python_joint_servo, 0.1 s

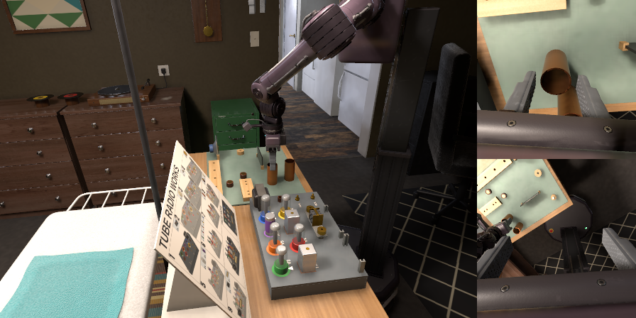R joints 149 -11 -117 70 -77 67 164, 436 87 574, 0 0 -100, 0 -100 0, 110. L joints 51 81 -92 115 -55 -21 136, 298 354 90, 0 0 -100, 31 -95 0, 49. Torso joints 934. Base. Camera 41 1250 595, 35 -81 -46, -93 -38 -5
right.servo_j([2.599, -0.200, -2.048, 1.228, -1.352, 1.170, 2.869])
right.gripper.move(0.110)
left.servo_j([0.890, 1.414, -1.601, 2.008, -0.953, -0.371, 2.367])
left.gripper.move(0.049)
torso.move(0.934)
base.move(0.000, 0.000, 0.000)

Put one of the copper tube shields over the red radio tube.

right.servo_j([2.600, -0.200, -2.046, 1.229, -1.353, 1.168, 2.870])
left.servo_j([0.868, 1.394, -1.612, 1.978, -0.916, -0.378, 2.346])
